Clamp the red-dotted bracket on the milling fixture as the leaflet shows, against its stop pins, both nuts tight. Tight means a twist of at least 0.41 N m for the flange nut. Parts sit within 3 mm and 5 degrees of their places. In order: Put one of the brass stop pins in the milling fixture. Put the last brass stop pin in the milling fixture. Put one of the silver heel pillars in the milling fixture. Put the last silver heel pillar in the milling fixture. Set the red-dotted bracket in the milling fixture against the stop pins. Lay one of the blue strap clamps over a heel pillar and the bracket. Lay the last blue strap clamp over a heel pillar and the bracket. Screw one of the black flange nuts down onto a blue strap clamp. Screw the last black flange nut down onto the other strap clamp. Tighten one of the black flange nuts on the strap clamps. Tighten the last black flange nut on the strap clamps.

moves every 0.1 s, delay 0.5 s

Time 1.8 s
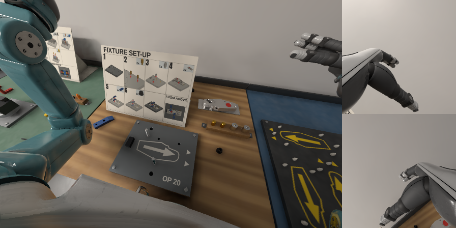C551 R579528322426493567567500574096t515488623i521606624m504606625e611593234 L454501353572493569565541436096t515512623i521394624m504394625e421587298

hold
R500497500 L500497500e504498501
R500491499e495494502 L500491499e510494501
R500484498e492488502 L499483498e514487500
R500477498e492482503 L499477498e514481500
R499473499e494478505 L500473499e513476502
R500474500e495478504 L500475500500500500500e512476500
R500477501500500500500e495479501 L500477501e510479498
R500478501e495479500 L500478500e509479497
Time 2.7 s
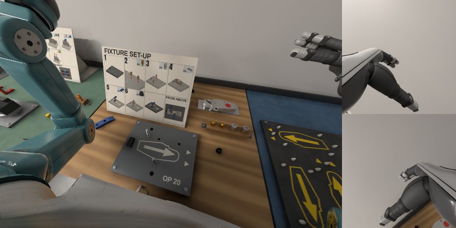C551 R580528323426493567567500574096t515488623i521606624m504606625e611594235 L454500354572493569565542436096t515512623i521394624m504394625e423588299

R500479500e495480499 L500479500e509479497
R500481500e495481499 L500480501e508481496
R500482501e494481499 L501481501e508481496
R500482501e494481499 L501482501e509482495
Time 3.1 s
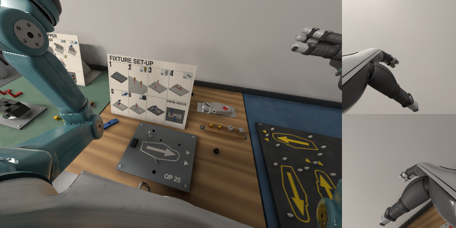C551 R580526326426493567567500574096t515488623i521606624m504606625e609595240 L455499357572492569565542436096t515512623i521394624m504394625e430588303

R500485501e493483496 L500486501e510485493
R501493501e493491497 L500493501e510491494
Le507498498
hold
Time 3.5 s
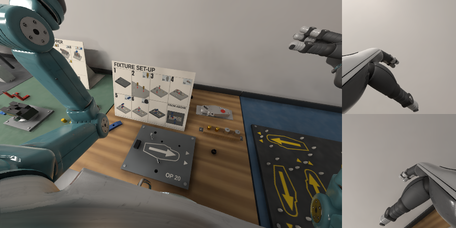C551 R581526329426493567567500574096t515488623i521606624m504606625e607595243 L456499360572492569565542436096t515512623i521394624m504394625e434588304

hold
hold
hold
hold
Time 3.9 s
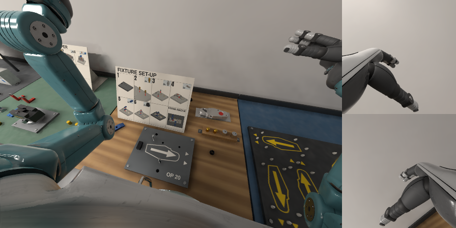C551 R582529331426493567567500574096t515488623i521606624m504606625e605596243 L456502362572492569565542436096t515512623i521394624m504394625e439589304

Ri501500500
Ri502500500m501500500
Ri502500500m502500500 L500500500
Rm502500500
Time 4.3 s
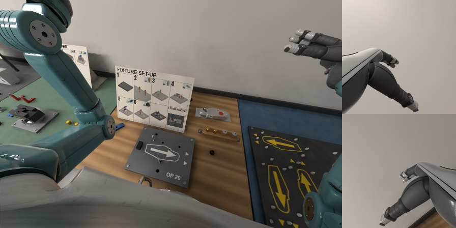C551 R582528331426493567567500574096t515488623i521606624m504606625e605596243 L456501362572492569565541436096t515512623i521394624m504394625e439589304

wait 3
R500501501499500499500i501498501 L500501500499500501500
R501508503497502496500t500505501i500491501m500494500 L498510502498499505500
R502517505496503492500t500511501i500486501m500488500 L496520505497498510500
R503525507494504489500t500512501i500488500m500488500 L493528506496498514500
R505529508492505487500t500513500i500490500m500488500 L492531506496498516500
R506531507492505485500t500512500i500489500m500488500 L492533505495498517500
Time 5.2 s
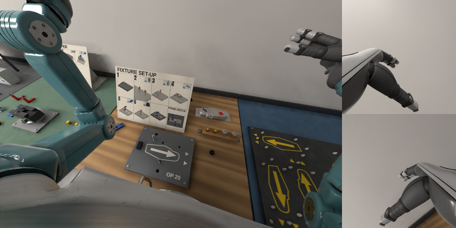C551 R582528331426493567567500574096t515488623i523605624m506606625e605596243 L456501362572493569565541436096t515512623i521394624m504394625e439589304

R506531506492504485500t500512500i500489500m500488500 L492533504495498518500
R507531505492504485500t500512500i500489500m500488500 L492533502495499518500
R507531503491504485500t500511500i500489500m500488500 L491532501495500518500
R507530502491504486500t500510500i500495500m500490500 L491531500496500518500
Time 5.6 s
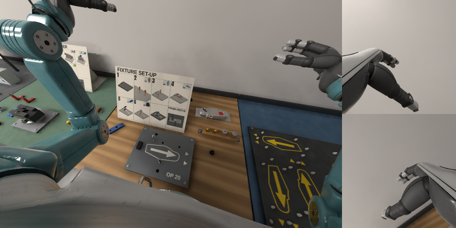C551 R583537333430508571571496571078t515500624i524591626m506594625e606595241 L454511364570507571559548436096t515512623i521394624m504394625e433591300

R508530501491504486500t500502500i500496500m500495500 L490531499496500518500
R509530500491503485500t500503500i500498500m500497500 L491530497495501517500
R509529499491502485500i500497499 L491529496495502517500
R510529498491502485500t501512497i500493498m500493498 L490528496496502518500
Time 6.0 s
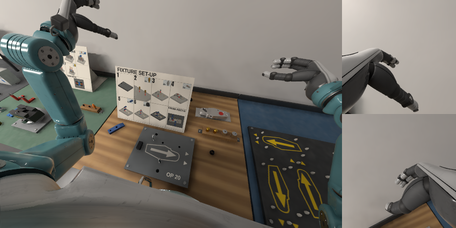C551 R586552336439531573573488567049t515514624i524577626m506579625e609595237 L450526365564530571547558433096t515512623i521394624m504394625e422595292

R510529497491502486500t500502500i500499500m500499500 L490528495496503518500
R511528496491502486500i500502500m500501500 L490527494495504517500
R511528495491502485500i500503501 L490526493495504517500
R511527493491501485500 L490525492496504517500
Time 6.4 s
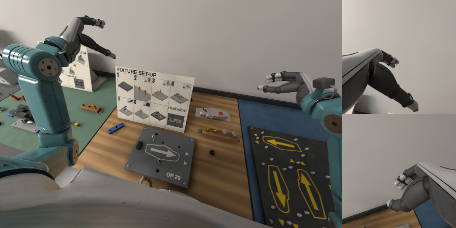C551 R590566336451553570573481565036t515520625i523571626m506571625e612594234 L446540364553550568530564429096t515512623i521394624m504394625e412596283

R511526492490501486500e508493492 L490524492496505517500
R512526492490501486500e508493493 L491523491496506517500
R512525491490501486500 L491523491496506517500
R512524490490500486500 L491522490496506516500
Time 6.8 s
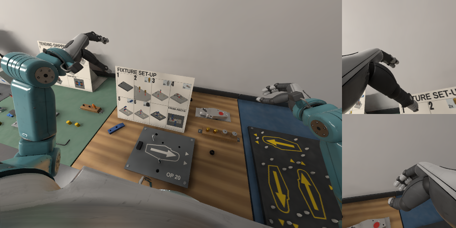C551 R595579334467570563570474566031t515524624i523570625m506570625e614592230 L441553362541567562509564424096t515512623i521394624m504394625e402594274

R513522490491500486500 L490520490496507516500
R513522488490500486500 L491519489496508516500
R513521488490500486500 L491519489496508516500
R512518489491500488500 L492518489496509515500
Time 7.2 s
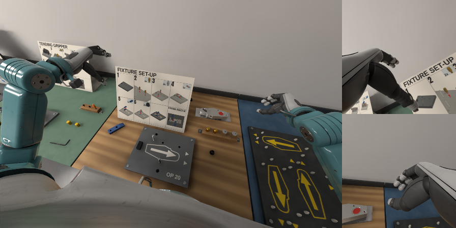C551 R601591331485584552565469569032t515523624i524570625m506571625e617590227 L436564358527579555487559421096t515512623i521394624m504394625e395590267

R509515490493500490500 L492517488496509515500
R505508494496500494500 L492516488496510515500
R502503498498500498500 L493515489496510514500
L494513490497509512500
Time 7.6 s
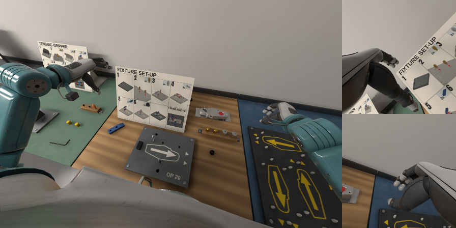C551 R607601325503592539558466574032t515523624i524570625m506571625e619588224 L432573353512587548465549420096t515512623i521394624m504394625e389586261

L496511492497508510500
L498506495498505506500
hold
hold
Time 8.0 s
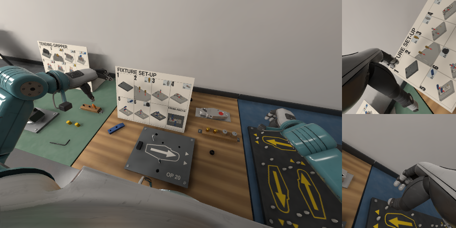C551 R611606322515594532554466577032t515523624i524570625m506571625e621587222 L428581348499590543445535424096t515512623i521394624m504394625e385582256

hold
B499499503
B495498512
B489495526
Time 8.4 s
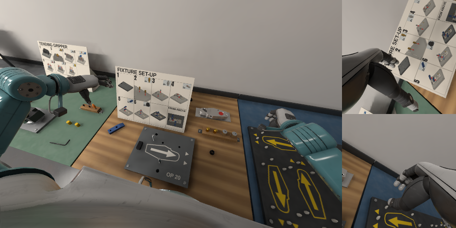C551 R611606321515594531554466577032t515523624i524570625m506571625e621587222 L426584345491591540434525429096t515512623i521394624m504394625e382579254

R499499499 B483492539
B479490550
B475488559
B473486566
B471485570
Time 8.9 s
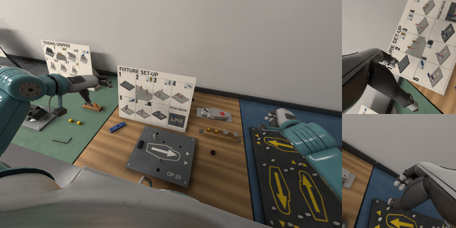C551 R611606321514594531554466577032t515523624i524570625m506571625e620587221 L426585345491591540434525429096t515512623i521394624m504394625e382578255

B470485572
B470485571
L500500500 B472486568
B475487563
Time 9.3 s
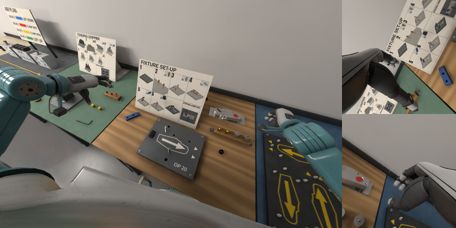C551 R611606322515594531554466577032t515523624i524570625m506571625e620587221 L426585345492591540434525429096t515512623i521394624m504394625e383578259

B478489555
B482491544
B486493532
B491496520
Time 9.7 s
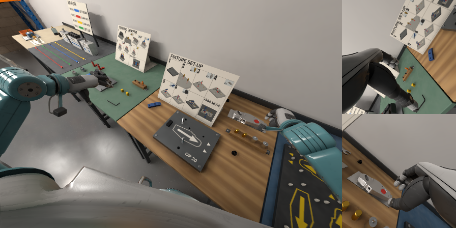C551 R611606322515594531554466577032t515523624i524570625m506571625e620587221 L426584345492591540434525429096t515512623i521394624m504394625e383579259

hold
hold
hold
hold
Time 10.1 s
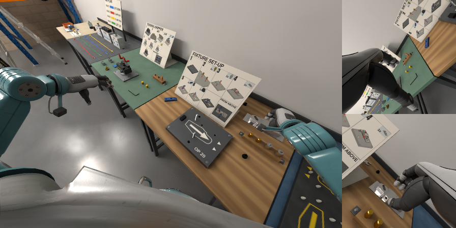C551 R611606322515594531554466577032t515523624i524570625m506571625e620587222 L426584345492591540434525429096t515512623i521394624m504394625e383579257

hold
hold
hold
R500511500495500502500
